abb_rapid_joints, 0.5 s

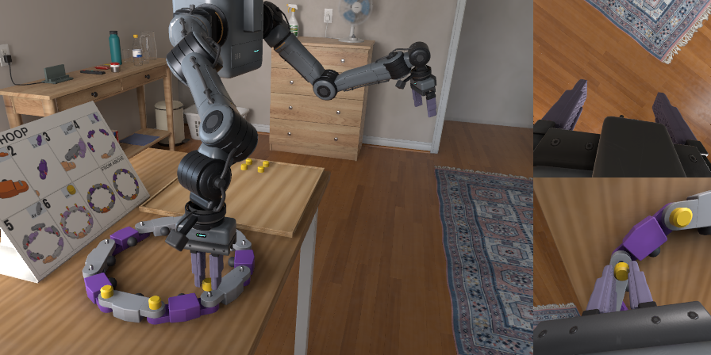R joints 87 60 -135 26 -64 41 -35, 398 -770 66, -1 0 -100, -98 -19 0, 21. L joints 39 17 -14 83 17 -108 22, 639 354 159, 21 28 -94, 57 -81 -11, 94. Torso joints 400. Base. Camera 762 -1337 561, -37 84 -40, 91 41 2
T_ROB_R: MoveAbsJ [86.9,59.6,-134.8,25.7,-63.5,40.8,-34.5], vmax, fine, tool0;
T_ROB_R: g_MoveTo 20.7;
T_ROB_L: MoveAbsJ [39.0,16.9,-14.4,82.8,16.9,-108.2,21.6], vmax, fine, tool0;
T_ROB_L: g_MoveTo 94.0;
Set_torso [400.4];
Set_base [0.0,0.0,0.0];

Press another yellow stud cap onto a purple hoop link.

T_ROB_R: MoveAbsJ [85.7,59.4,-133.8,25.5,-62.9,40.5,-34.2], vmax, fine, tool0;
T_ROB_R: g_MoveTo 0.0;
Set_base [-0.2,0.1,0.0];
